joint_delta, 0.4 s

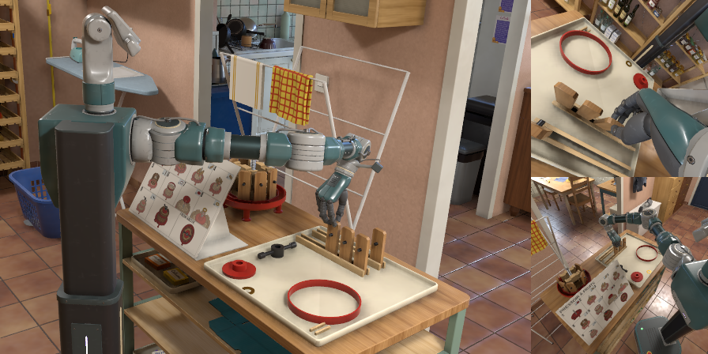R joints 99 93 -112 64 105 -105 -159, 264 -632 127, 8 -10 -99, -64 76 -13, 6, tips 15 34 124, 24 55 126, 6 56 125, -10 40 65, -21 39 58. Torso joints 750. Base. Camera -1501 -371 903, 94 -3 -35, -1 -100 5

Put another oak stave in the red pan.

R510505521505486474508494t502520493i498489496m499492496r500500496l501501496 B500500500
